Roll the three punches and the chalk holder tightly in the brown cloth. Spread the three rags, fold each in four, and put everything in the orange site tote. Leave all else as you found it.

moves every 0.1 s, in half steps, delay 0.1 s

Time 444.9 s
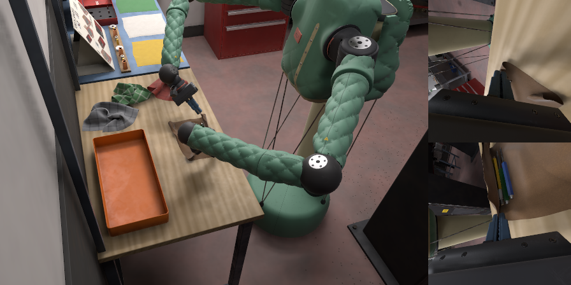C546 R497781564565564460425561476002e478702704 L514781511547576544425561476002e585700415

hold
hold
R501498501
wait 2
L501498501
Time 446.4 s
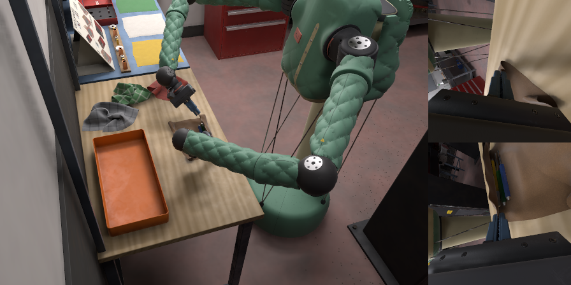C546 R495782563568561459427565477002e478705703 L512782511553570549430568478002e583703417

R496504499500500497500 L494504500504498493500
R494504500 L494504500504498493500
R494504500500502497500 L496504499504498493500
R494504500 L496504499504498493500
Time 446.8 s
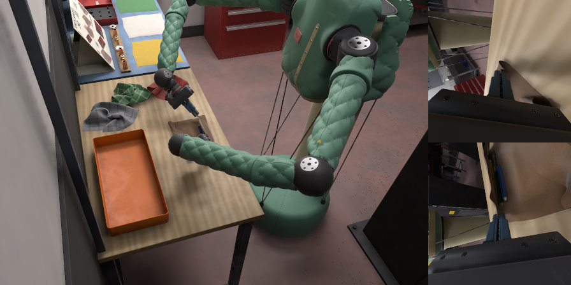C546 R494783563569560459429567477002e478706702 L510784510556565552435573479002e581706418

R494504500 L496504499505498494500
R494502500499500499500e496508486 L494504497505498494500
R496502499e496508486 L496504499503498494500
R497502500e496508486 L497504500501498496500
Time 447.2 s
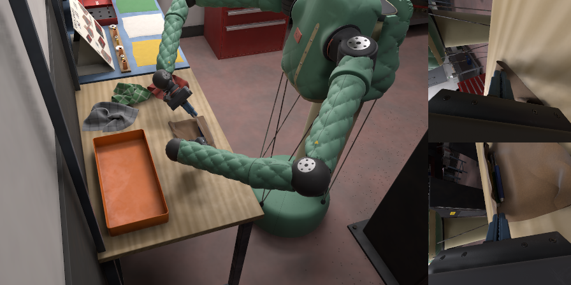C546 R492785562570558458430568478002e478707702 L509785510558560555439577481002e580708419

R499502501 L499504501501498496500
hold
hold
L501496501
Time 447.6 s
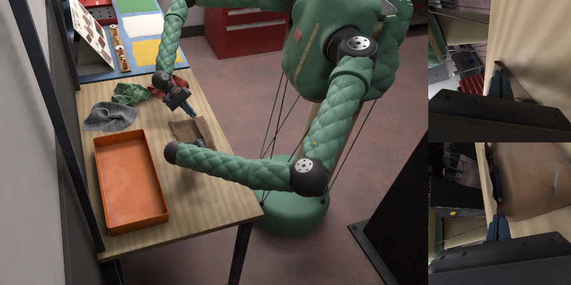C546 R492785562570558458430568477002e478707701 L508786510559557557441579481002e579709420

hold
R501498501500500500510 L501496501500500500510
R499498501500500500509 L500498500500500500509
hold
L500498500
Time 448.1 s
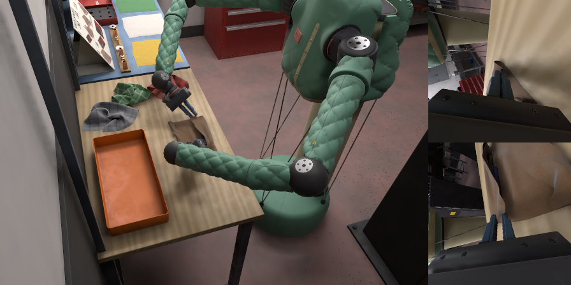C546 R491785562570558458430568477012e478707701 L508786509559557557441579481011e579709420

R501498501 L500496500500500500497
L500496500500500500494
L500498503500500500504
L500498503
